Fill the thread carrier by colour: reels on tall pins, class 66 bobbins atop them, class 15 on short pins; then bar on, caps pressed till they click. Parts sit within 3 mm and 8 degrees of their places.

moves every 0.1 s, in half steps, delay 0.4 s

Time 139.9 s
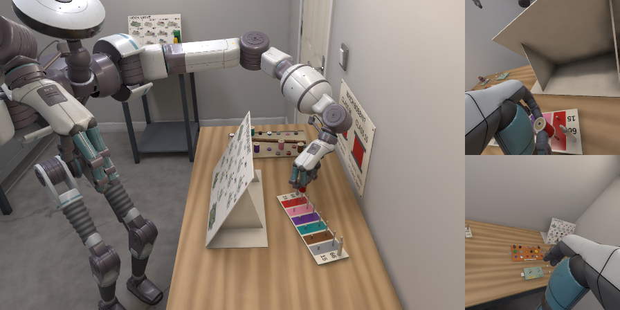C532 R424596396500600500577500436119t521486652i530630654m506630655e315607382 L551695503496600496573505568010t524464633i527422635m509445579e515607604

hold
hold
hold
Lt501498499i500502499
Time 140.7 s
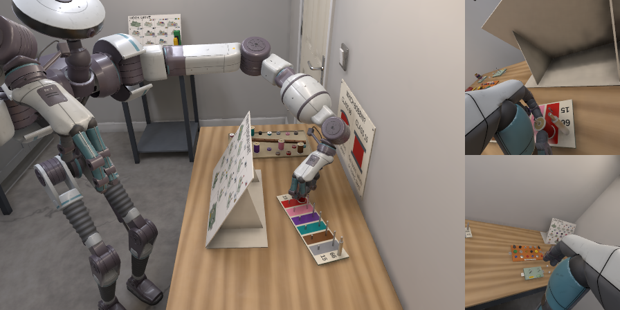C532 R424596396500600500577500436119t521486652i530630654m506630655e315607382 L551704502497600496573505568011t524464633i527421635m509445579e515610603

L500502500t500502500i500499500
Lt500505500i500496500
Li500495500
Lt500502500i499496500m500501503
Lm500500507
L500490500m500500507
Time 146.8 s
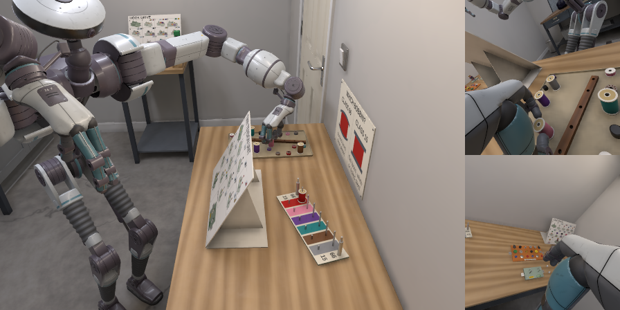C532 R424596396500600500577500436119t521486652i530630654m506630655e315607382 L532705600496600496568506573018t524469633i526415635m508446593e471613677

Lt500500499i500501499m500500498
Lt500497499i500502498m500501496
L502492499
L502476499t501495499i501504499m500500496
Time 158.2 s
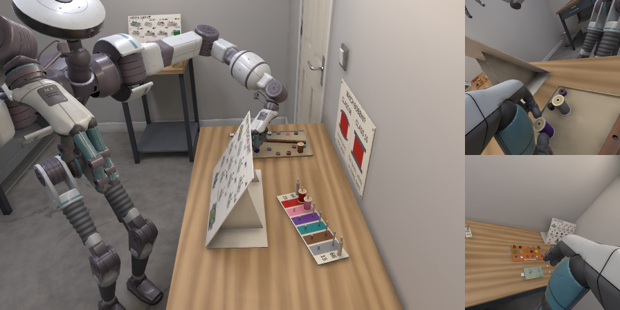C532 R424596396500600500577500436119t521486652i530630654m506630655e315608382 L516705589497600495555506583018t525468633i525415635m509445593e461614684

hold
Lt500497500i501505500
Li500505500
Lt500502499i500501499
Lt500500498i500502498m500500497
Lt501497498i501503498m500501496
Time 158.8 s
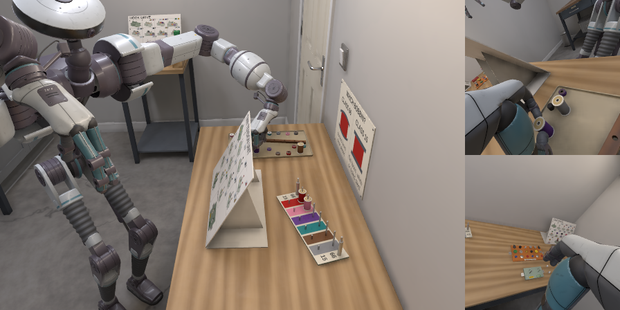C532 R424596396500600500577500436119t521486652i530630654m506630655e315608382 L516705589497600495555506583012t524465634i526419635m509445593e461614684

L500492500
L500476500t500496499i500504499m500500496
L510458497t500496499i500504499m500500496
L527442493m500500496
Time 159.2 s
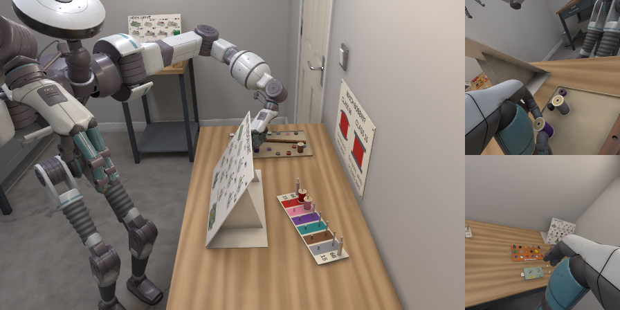C532 R424596396500600500577500436119t521486652i530630654m506630655e315608382 L516705589497600495555506583011t524465632i526421634m509446590e461614684

L543440476t500496499m500500496
L557450449m500500496
L559462428
L554472417i501505499m500500496
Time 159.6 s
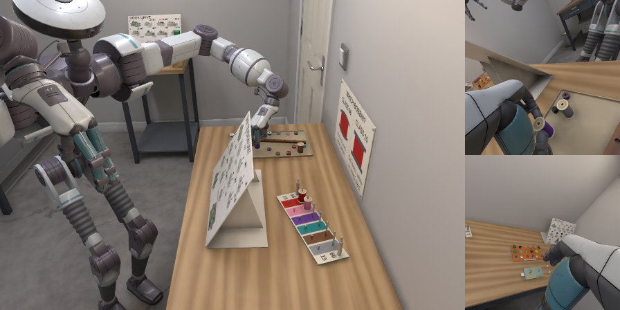C532 R424596396500600500577500436119t521486652i530630654m506630655e315608382 L518698589497600495555506583010t524464633i526422635m509446586e460614684

L547478413
L542480410
L539482408t501495499m500498499
L535484408e563480433
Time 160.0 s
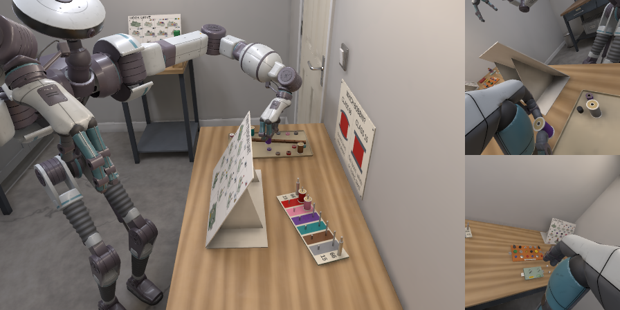C532 R424596396500600500577500436119t521486652i530630654m506630655e315608382 L531687574497600495555506583010t524464633i526422635m509446581e475611674

L532486406499502498500e560476430
L532486404499504498500e556480425
L529490403499504498500e552486424
L527490403498504499500e552486417
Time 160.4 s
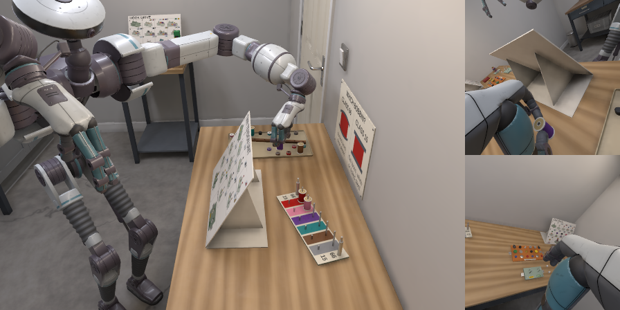C532 R424596396500600500577500436119t521486652i530630654m506630655e315608382 L538684557496600495555506583011t524464633i526422635m509445579e486609663

L526494404e544488419
L525494402499504498500e543492414
L524492400499506498500e541492408
L521500403e537496407
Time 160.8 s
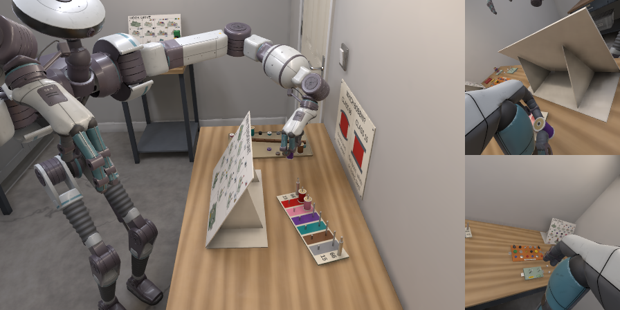C532 R424596396500600500577500436119t521486652i530630654m506630655e315608382 L546681533496600495558506581011t525464633i526422635m509444579e501603641

L521500403499504498500e531500409
L521500401498506499500e527502403
L518508406e524506404
L518510408499504498500e518508406
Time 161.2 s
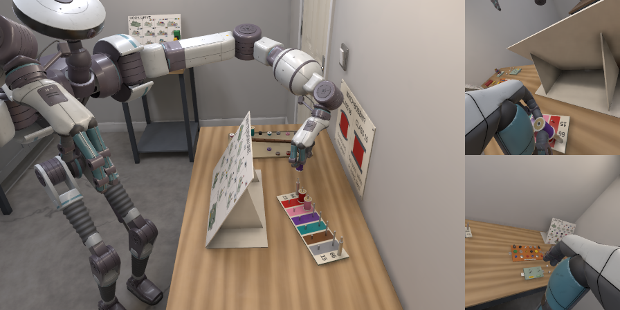C532 R424596396500600500577500436119t521486652i530630654m506630655e316608382 L551680511496600496560506580011t525464633i526422635m509444579e510602621

L514520422e513514418
L508530440499504498500e507514434
L506528463e503512458
L503526487
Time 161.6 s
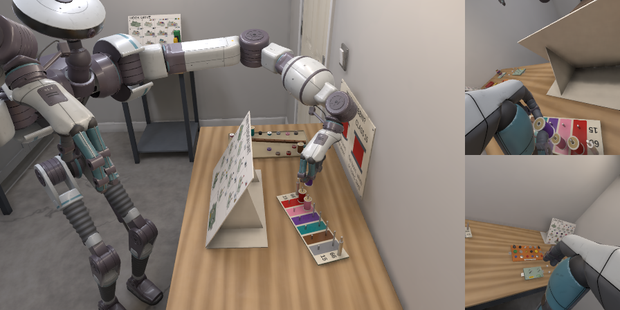C532 R424596396500600500577500436119t521486652i530630654m506630655e315608382 L554680493496600495563506578011t525464633i526422635m509444579e514603605

L502518499
hold
hold
hold
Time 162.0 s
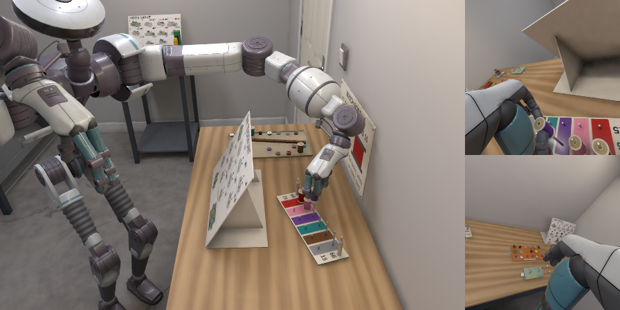C532 R424596395500600500577500436119t521486652i530630654m506630655e315608382 L556687481496600495565506576011t525464633i526422635m509444579e516606588

L500502500
L501506502
L501510502
L500514500
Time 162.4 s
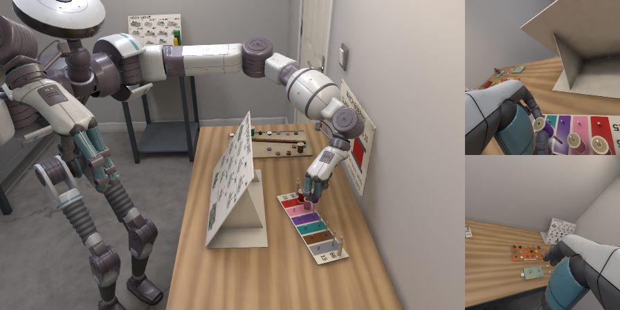C532 R424596396500600500577500436119t521486652i530630654m506630655e315608382 L556687481497600495565506576011t525464633i526422635m509444579e516607589

L500528500
L500542500
L500556500e501524487
L500562500e500526485
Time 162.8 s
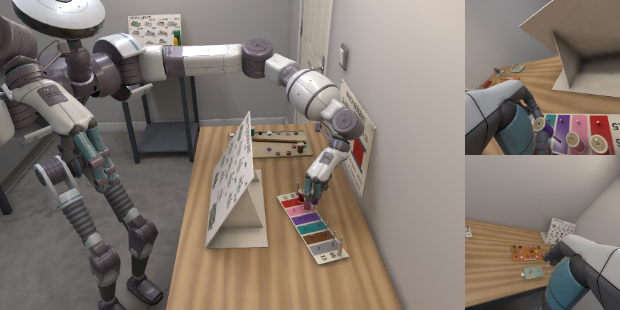C532 R424596396500600500577500436119t521486652i530630654m506630655e315608382 L556689481497600495565506576011t525464633i526422635m509444579e516608589

L500546500
L500524500
hold
hold
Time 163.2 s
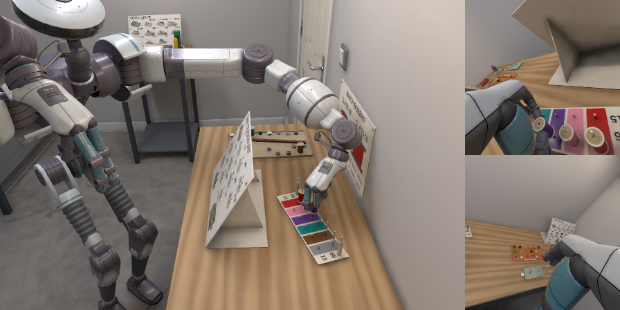C532 R424596396500600500577500436119t521486652i530630654m506630655e315608382 L556701481496600495565506576011t525464633i526422635m509444579e516613586

hold
hold
Lt500497499i500504498
Lt500499500i500501500
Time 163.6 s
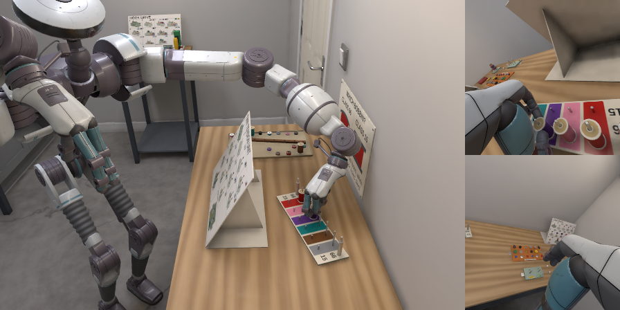C532 R424596396500600500577500436119t521486652i530630654m506630655e315608382 L556704481497600495565506576011t525464633i526422635m509444579e516615586

Lt500501500i500499500
hold
Lt500501500i500499500
Lt500501500i500499500
Lt500504501i500497500
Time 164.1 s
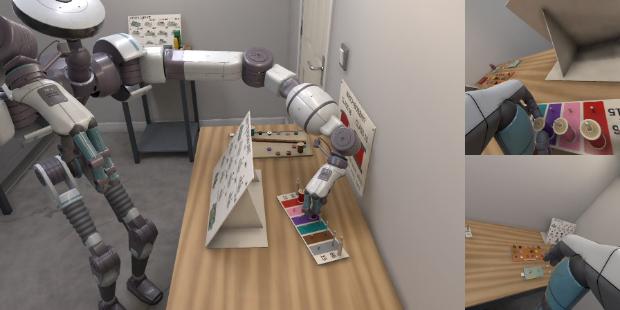C532 R424596396500600500577500436119t521486652i530630654m506630655e315608382 L556704481497600495565506576013t524465633i526421636m509444579e516615586

Lt500506501i499494499m500501504
Lt500504500m500502508
Lt500500499i499497500m500502509
L500498500m500501509
L500484500m500500506
L499466502m500499504
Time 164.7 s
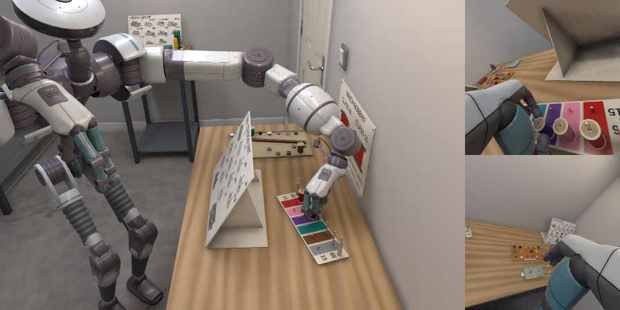C532 R424596396500600500577500436119t521486652i530630654m506630655e315608382 L556704481497600495565506576019t524470634i526416635m509445581e516615586

L496446516500496500500e502466529
L494436533500492500500m500500501
L489448557500486500500
L482470579501484502500
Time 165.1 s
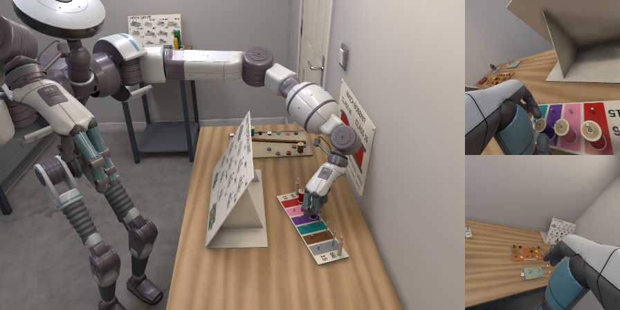C532 R424596396500600500577500436119t521486652i530630654m506630655e315608382 L556700481497600495565506576019t524469633i525414635m509446592e516614587

L481486590501482502500e480482607
L479494591499482502500e473484607
L477498589499482502500e468490604
L476498587500482500500
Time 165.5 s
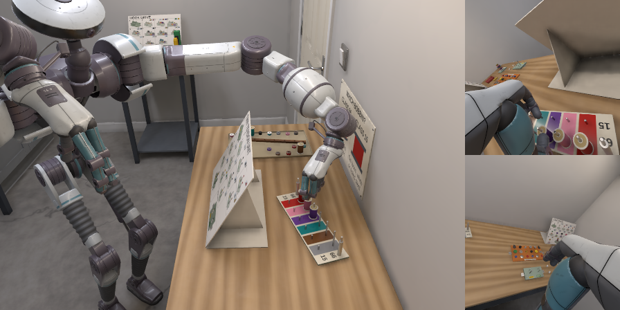C532 R424596396501600501577500436119t521486652i530630654m506630655e315608382 L554690493498600495557505582018t524469633i525414635m509446593e515607604

L475500590500482500500
L475502590501484502500
L475502590501484502500
L475500590501484502500
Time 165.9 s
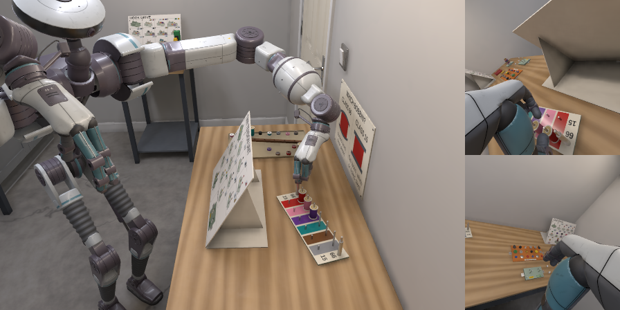C532 R424596396501600500577500436119t521486652i530630654m506630655e315607382 L549689512499600494545506589018t524469633i525414635m509446593e508604627

L475500590501482502500
L473500590500482500500
L473500590500484500500
L473500590501484502500
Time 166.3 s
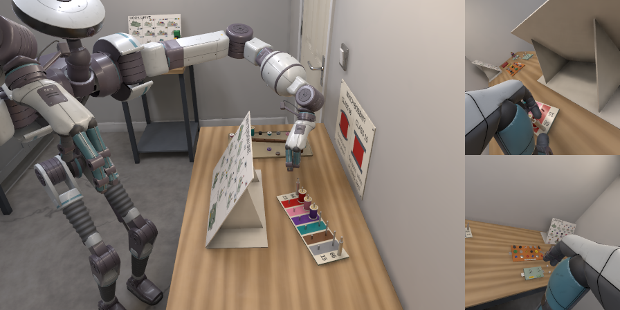C532 R424596396500600500577500436119t521486652i530630654m506630655e315607382 L544689532499600494533506594018t524469633i525414635m509446593e497606649

L472502588501484502500
L470502589501486502500e420524570
L471500591500486500500e416530564
L471498591500484500500e413530561
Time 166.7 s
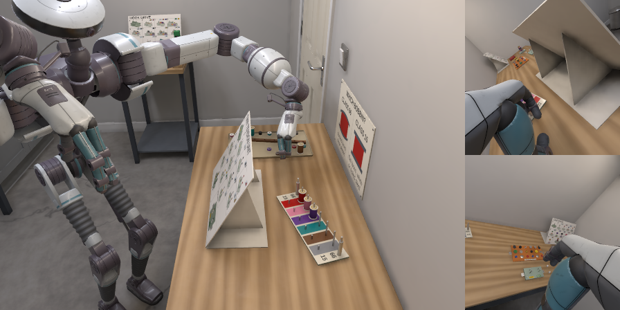C532 R424596396501600500577500436119t521486652i530630654m506630655e315607382 L538689552500600494520506598018t524469633i525414635m509446593e482609667

L470496589501484502500
L469502591501484502500
L468500589501486502500
L468500589502486501500e408518542
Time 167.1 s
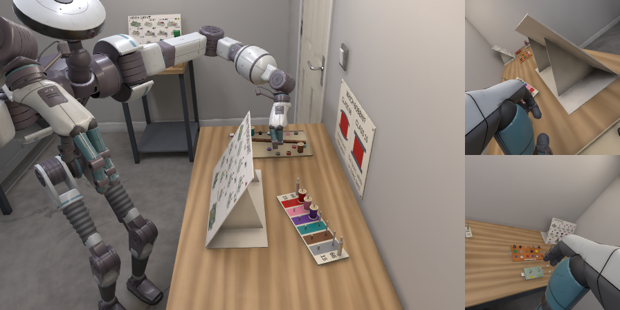C532 R424595396501600500577500436119t521486652i530630654m506630655e315608382 L532689572501600494508506599018t524469633i525414635m509446593e463615682

L468500589502486499500e408520535
L469502591500484500500e407512532
L469504591501486502500e410512527
L468506589501486502500
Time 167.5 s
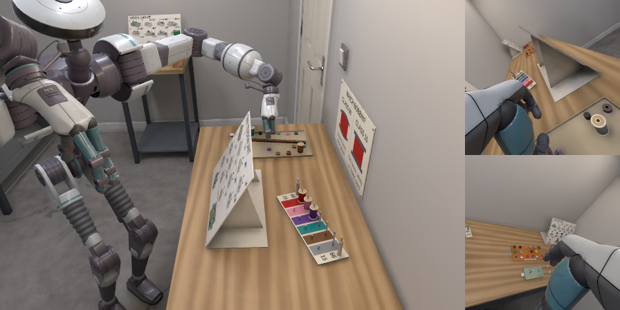C532 R424596396500600500577500436119t521486652i530630654m506630655e315608382 L525689592501600494497506600018t524469633i525414635m509446593e443618693

L469512585502486501500
L470518579502488501500
L478528562500492500500e444512507
L484536542500494500500e462512504
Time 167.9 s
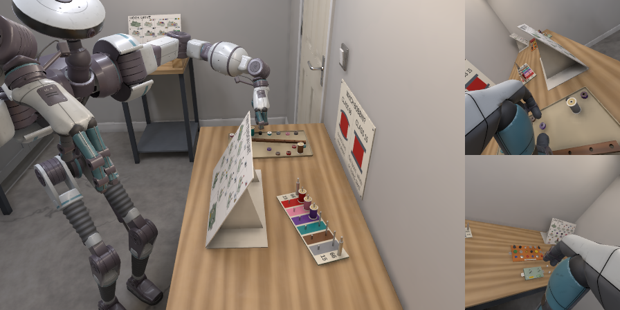C532 R424596396500600500577500436119t521486652i530630654m506630655e315608382 L518690612502600494486506599018t524469633i525414635m509446593e423622699

L493534521e487510499
Re498498501 L500524506
L502512499e504496501
Re504506499 Le502494501
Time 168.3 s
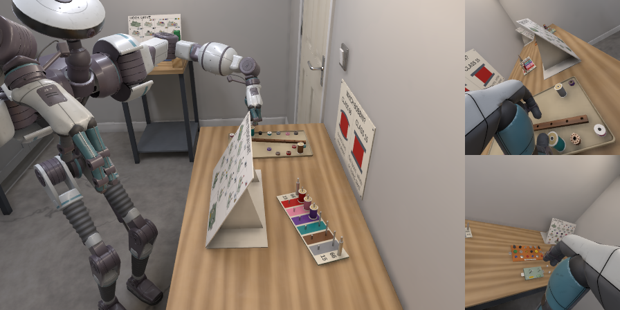C532 R424596396501600500577500436119t521486652i530630654m506630655e315608382 L513696626502600494478506597018t524469633i525414635m509446593e410623701

hold
L500500500
hold
L502506499
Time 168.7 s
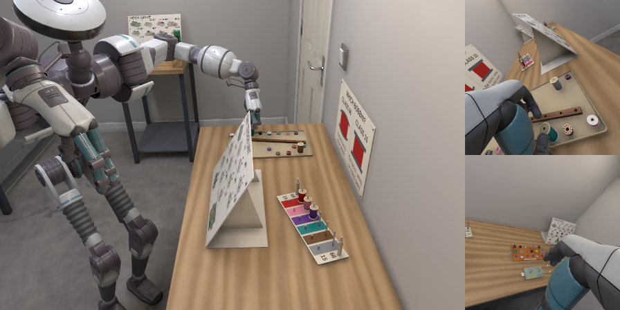C532 R424596396500600500577500436119t521486652i530630654m506630655e316608382 L513699627502600494478506597018t524469633i525414635m509446593e410624701

L502514499
L502520499
L500522500
L500518500
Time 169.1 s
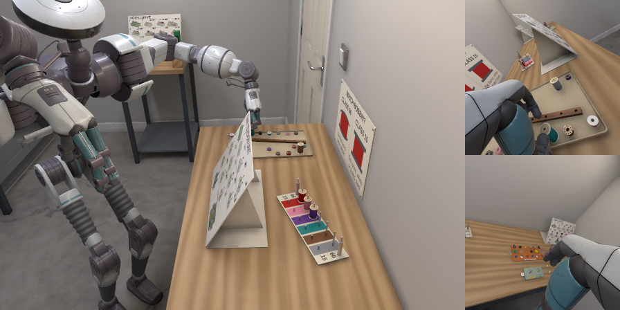C532 R424596396500600500577500436119t521486652i530630654m506630655e315608382 L513699627502600494478506597018t524469633i525414635m509446593e410624701

L500512500
L498508501
hold
hold
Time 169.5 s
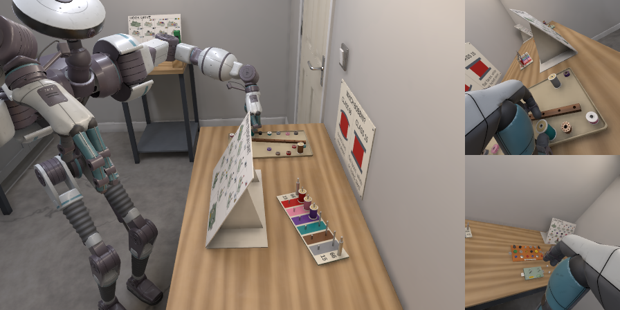C532 R424596396500600500577500436119t521486652i530630654m506630655e315608382 L513703627502600494478506597018t524469633i525414635m509446593e411624701

hold
Lt500497500i501504500
Lt500495500i501505500
Li501505500
Li500505500
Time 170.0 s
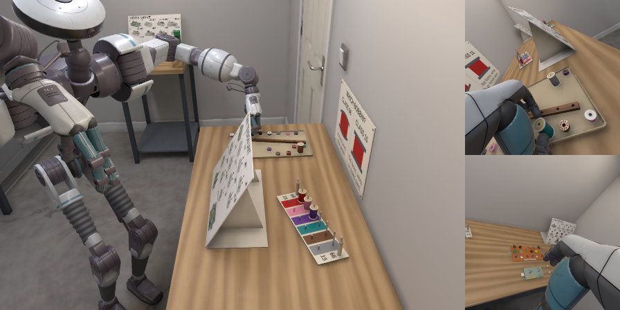C532 R424596396500600500577500436119t521486652i530630654m506630655e315608382 L513705627502600494478506597018t524469633i525414635m509446593e411625701

Li500505500
Lt500502499i500501499
Lt500500499i500502498m500500497
Lt501497498i501503497m500501496
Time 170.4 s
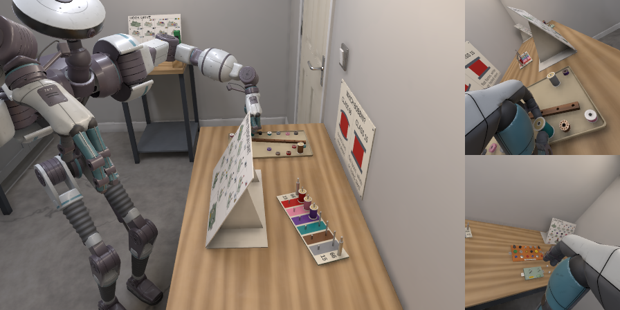C532 R424596396500600500577500436119t521486652i530630654m506630655e315608382 L513705627502600494478506597012t524465633i526420636m509446593e411625701

L502492499i501503499
L501474498t500496499i500504499m500500496
L514462484500498500500m500500496e510496499
L535456461500494500500t500496499i501505499m500500496e538490496
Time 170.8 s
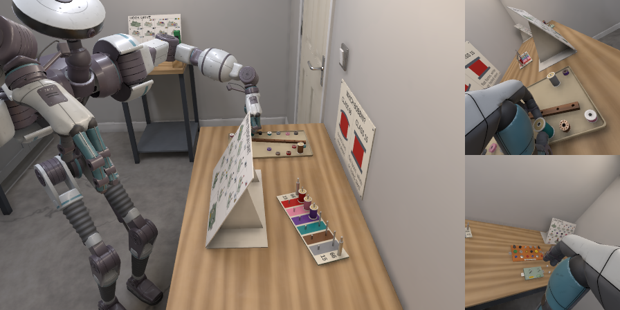C532 R424596396500600500577500436119t521486652i530630654m506630655e315608382 L513705627502600494478506597011t524465633i526421634m509446590e411625701

L554462440501490502500i501505499m500500496e564488491
Re500500500 L563474427501488502500m500500496
L564482422500488500500
L561486419499488498500m500499497
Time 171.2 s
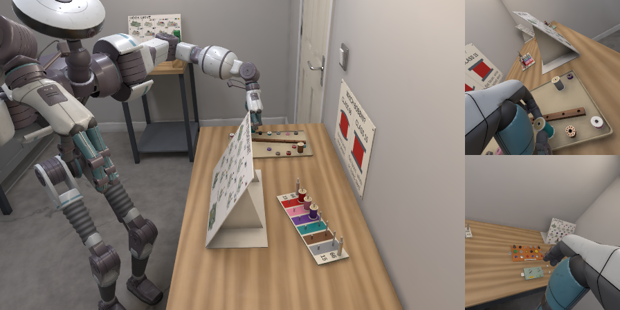C532 R424596396501600500577500436119t521486652i530630654m506630655e315608382 L517697623502600494476506597010t524464633i526422635m509446585e415623700

L560484415499486498500
L555490414499486498500
L553490413499486498500m500499498
L553492413499486498500e576484467
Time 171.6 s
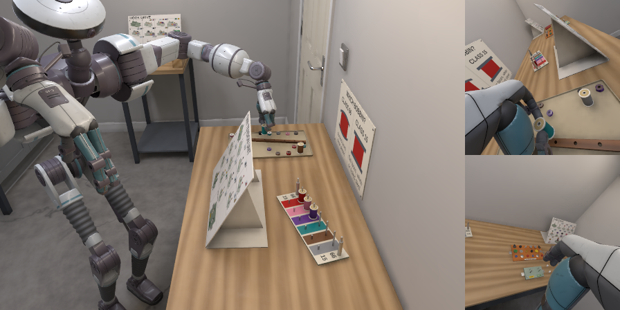C532 R424596396500600500577500436119t521486652i530630654m506630655e315608382 L531693606501600495467505594010t524464633i526422635m509446581e433620697

L550492412499486498500e575490463
L548490410499484498500e576488459
L546490409499484498500
L541492408499486498500
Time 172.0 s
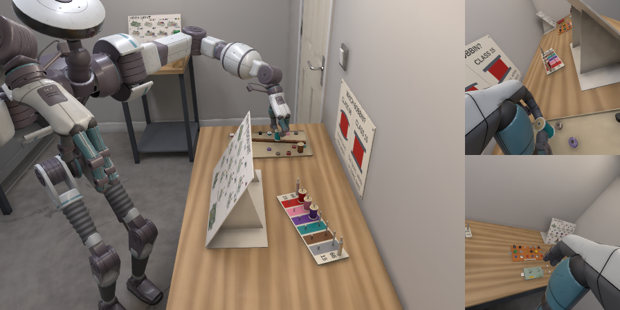C532 R424596396500600500577500436119t521486652i530630654m506630655e315608382 L542690587501600495458505590011t524464633i526422635m509445579e451615689

L539490406499486498500
L537490407499484498500
L534490406499484498500
L530492405499484498500
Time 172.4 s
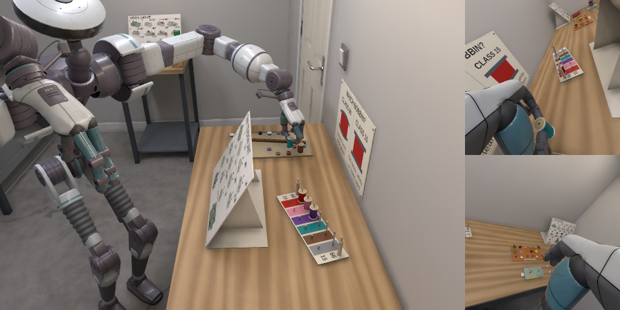C532 R424596396500600500577500436119t521486652i530630654m506630655e315608382 L552688567502600495448505585011t524464633i526422635m509445578e468612679

L526490404501484498500e566486432
L524488404501484498500e562482429
L523486402499482498500
L517490402499482498500
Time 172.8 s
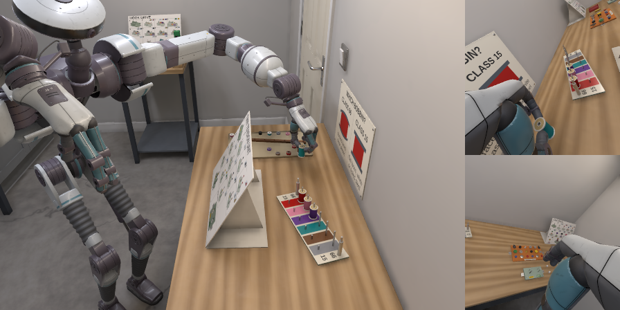C532 R424596396500600500577500436119t521486652i530630654m506630655e315608382 L559686546502600495438505578011t524464633i526422635m509445578e484609665

L512490401501484498500
L510490402501484498500
L506490401499484498500e545486415
L502490402499484498500e543486407
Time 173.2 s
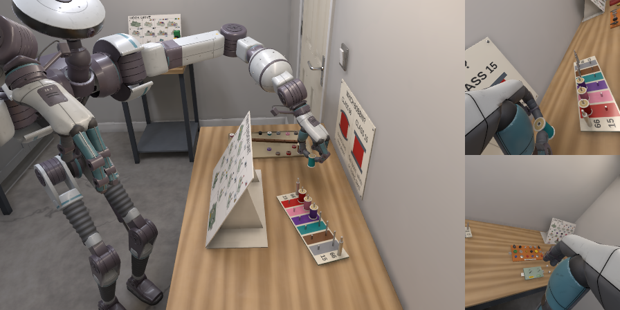C532 R424596396500600500577500436119t521486652i530630654m506630655e315608382 L564683525503600496429505570011t524464633i526422635m509445578e497606648

L498488401499484498500e539490406
L492492401499482498500e534494406
L486498404501482498500e530496405
L482502405501484498500e526498404
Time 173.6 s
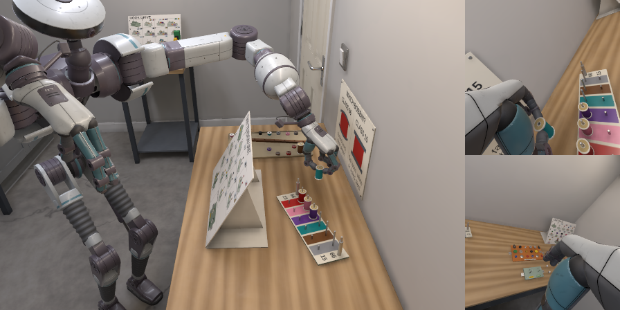C532 R424596396500600500577500436119t521486652i530630654m506630655e315608382 L565681503504600496421505561011t524464633i526422635m509445578e507604629

L482512418500488500500e519506418
L481524439500490500500e513512434
L488530464e507514459
L493526483499498498500e503512481
